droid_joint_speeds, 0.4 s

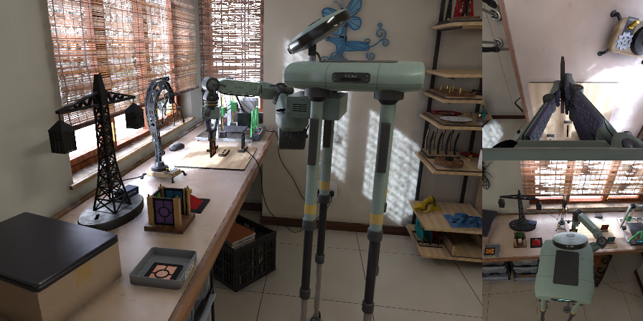R joints 72 109 -72 113 -65 98 -56, 633 -76 965, 0 0 -100, 98 21 0, 5. Torso joints 601. Base. Camera -182 1475 1370, 38 -88 -29, -92 -39 -1

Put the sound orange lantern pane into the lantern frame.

[-0.39, 0.11, 0.11, 0.20, 0.17, -0.06, 0.63, 1.00, 0.003, 0.000, 0.000, 0.000]
